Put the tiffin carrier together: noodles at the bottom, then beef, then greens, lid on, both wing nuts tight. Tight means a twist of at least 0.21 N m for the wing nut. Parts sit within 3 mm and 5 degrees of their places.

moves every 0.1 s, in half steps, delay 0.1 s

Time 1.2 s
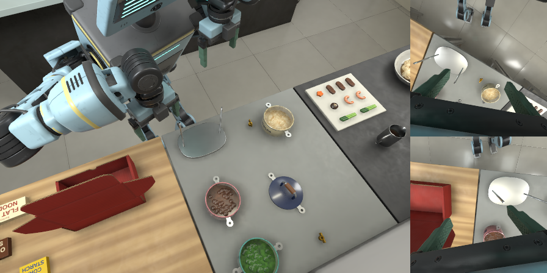C562 R465651339500600499574500567110e397613310 L508635393500600499574500567110e556603450

hold
R500494500e507510495 L500494500e502504494
R499482502e518522486 L499482502e506504484
R499466502e524520484 L499466502498500499500e506496481
R500452500498500499500e525510490 L500452500e502484483
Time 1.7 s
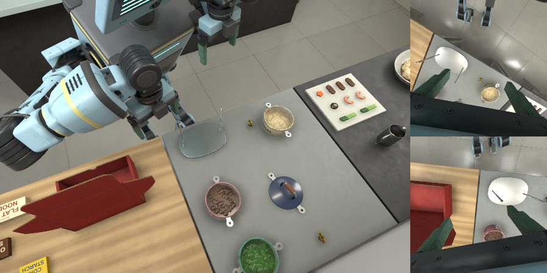C562 R465648340500600499574500567110e398616309 L508632394500600499574500567110e557604449

R500446500e527500494 L499446502e498478485
R499448502e521490500 L499448502e496472489
R499456502e514484502 L499456502498500499500e497468495
R500456500e510478504 L500456500e494466498
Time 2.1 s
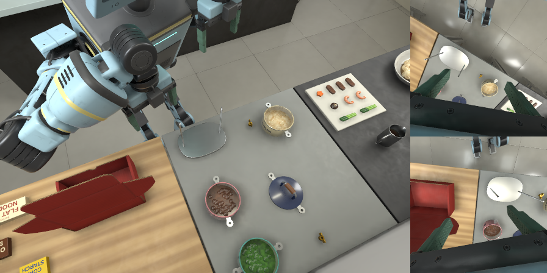C562 R465636340501600498574500567110e404616308 L507621394501600499574500567110e556599446

R500462500e503474505 L500462500e496470499
R500460500e498466509 L500460500e494470498
R502460501e495458512 L500460500e493468499
R503470500e489460512 L501468498502500501500e493472502
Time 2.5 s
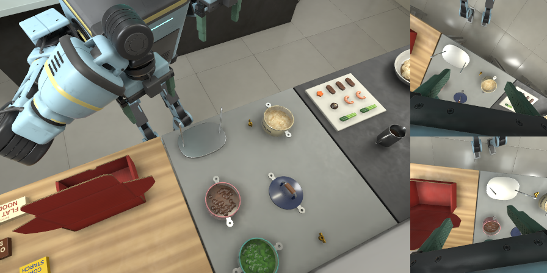C562 R465627340501600498574501567110e405610309 L507611394501600498574500567110e555592445

R503488497502500501500e489476509 L503488497e496490499
R501502496 L504502495502500501500e501506496
Le501510493
R500502500 L501500498
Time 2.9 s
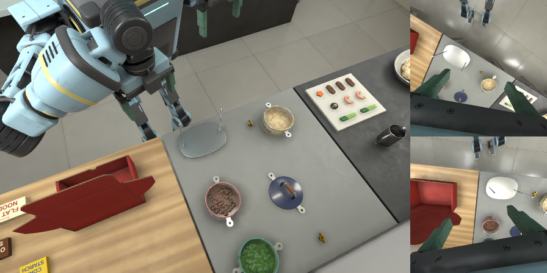C562 R465626339500600499574501567110e403604311 L508610393500600499574500567110e555589445

hold
hold
R475498492e464486498 L514522493500504500495e507496514
R448498481e428472498 L531546482500508500485e509498529
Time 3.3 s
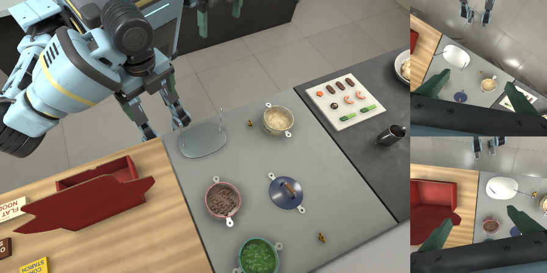C562 R465625339500600499574501567110e403605311 L508609393500600499575500567110e555590445

R420498470e394470503 L545568476502510501500e517496539
R403496465e376472511 L555582471500512500490e515504534
R396496464e371482520 L562590469500512500500e517528517
R397500463e382506522 L562592469500512500491e520550507
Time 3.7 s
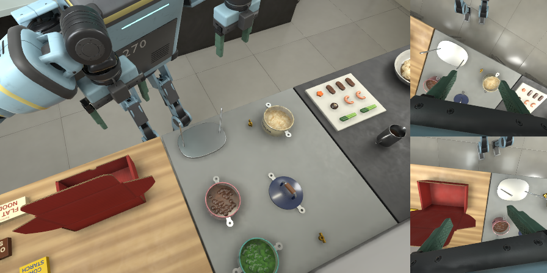C562 R446625333500600499574500567110e382599312 L519626387500600500580500560085e558590451

R395500462e394524524 L563590467500514500500e517554499
R397500463e401534528 L563590467498514499490e514552499
R403498465e411532531 L562590469498512499500e511550496
R414498470e422520535 L562592469500512500491e508550494
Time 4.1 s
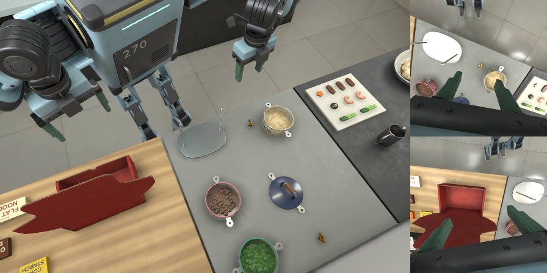C562 R424625325500600499574500567110e358603317 L533646380500600500585500552066e561601452

R438498477e443508532 L563592467500514500500e504548490
R462498486e463500524 L562590466498514499492e501546487
R483500493 L559586469498512499500e499544486
R495500496500500500500 L553580472500510500497e498540485
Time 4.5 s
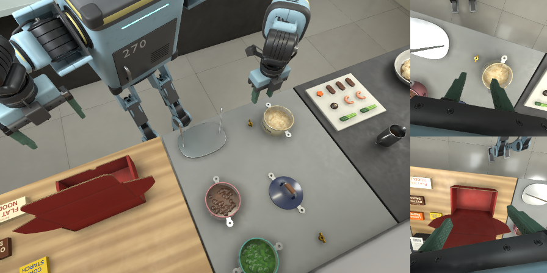C562 R412625321500600500574500567110e344605324 L547666373500600501590500543049e562612450

L540570479500508500500e496534486
R500500500 L524562484e496530489
L512548492498502499500e498522496
L504540498
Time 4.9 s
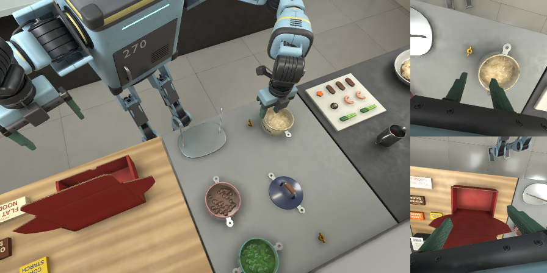C562 R412625320500600500574500567110e344606324 L554681369500600501592500539046e562620446

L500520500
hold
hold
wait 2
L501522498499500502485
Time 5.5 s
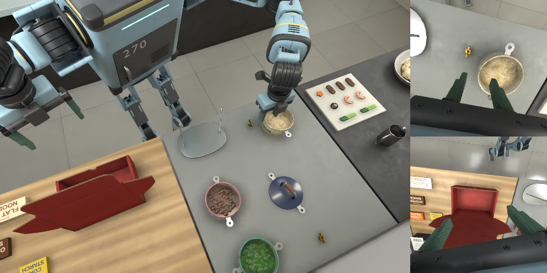C562 R412625321500600499574500567110e344606324 L554685369500600501592499538046e561622446

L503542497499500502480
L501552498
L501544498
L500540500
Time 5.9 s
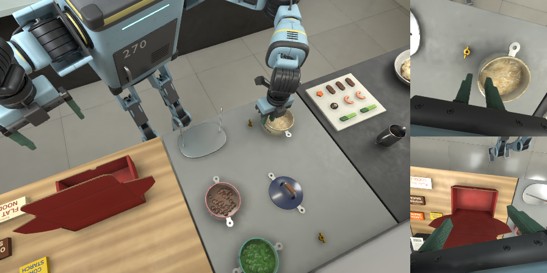C562 R412625321500600500574500567110e344606324 L555692369500600500592500539026e561626446

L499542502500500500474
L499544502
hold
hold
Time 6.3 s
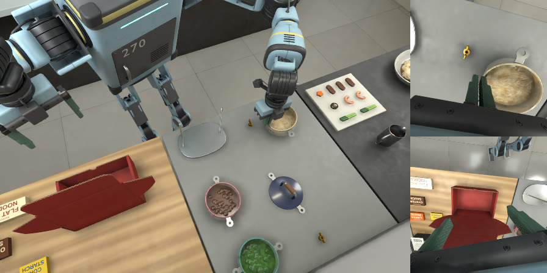C562 R411625321500600499574500567110e344606324 L554694368501600499592500538000e560628445

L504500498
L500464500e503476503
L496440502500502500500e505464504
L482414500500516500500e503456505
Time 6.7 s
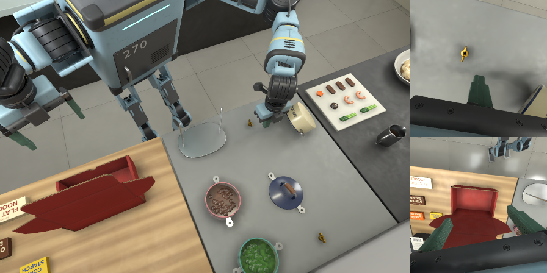C562 R412625321500600499574500567110e344606324 L555697369500600500592500538000e561628445

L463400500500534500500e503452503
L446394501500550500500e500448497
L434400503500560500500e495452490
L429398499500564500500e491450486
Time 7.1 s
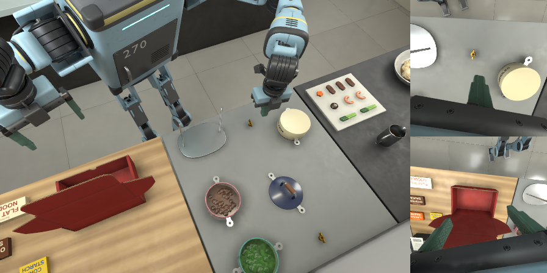C562 R412625321500600500574500567110e344606324 L548677369500600500599500516000e561618446

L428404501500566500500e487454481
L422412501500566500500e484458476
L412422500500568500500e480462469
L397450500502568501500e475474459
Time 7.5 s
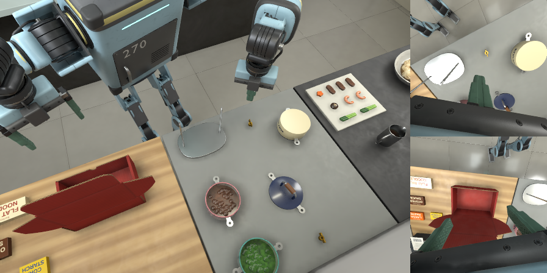C562 R412625321500600499574500567110e344606324 L532655369500600499595499468000e559608442

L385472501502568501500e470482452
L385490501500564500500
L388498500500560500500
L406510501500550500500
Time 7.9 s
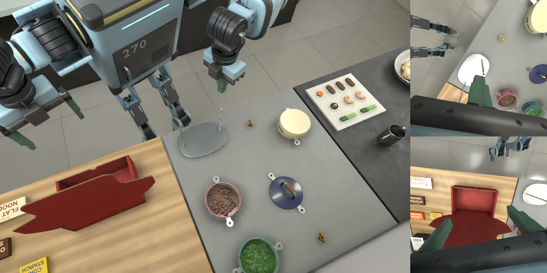C562 R412625321500600499574500567110e344606324 L508647369500600499566499425000e552603432

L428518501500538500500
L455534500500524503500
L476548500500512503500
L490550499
